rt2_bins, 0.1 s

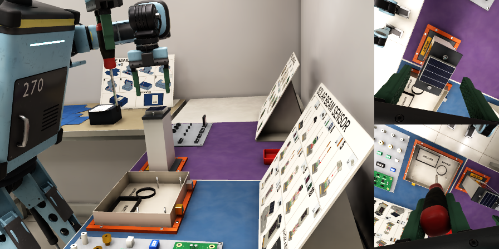R 391 -162 398, 2 1 -100, -58 81 0, 29. L 410 73 244, 1 1 -100, 98 21 1, 76. Base. Camera 723 -927 428, -21 94 -28, 98 19 -9

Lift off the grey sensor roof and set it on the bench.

0 126 113 128 129 127 126 254 128 123 125 128 128 115 80 128 128 128
